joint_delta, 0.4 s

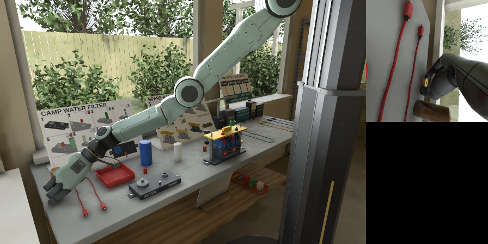R joints -9 39 29 62 -36 -140, 810 213 17, 71 1 -70, -1 100 0, 13, tips 19 34 149, 21 79 151, 8 52 90, -14 48 79. Torso joints 690. Base. Camera 300 837 481, 10 -95 -28, -99 -10 -1

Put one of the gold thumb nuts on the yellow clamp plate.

R500490528477491527487t502519494i503481494m500500493r500500494 B500500500
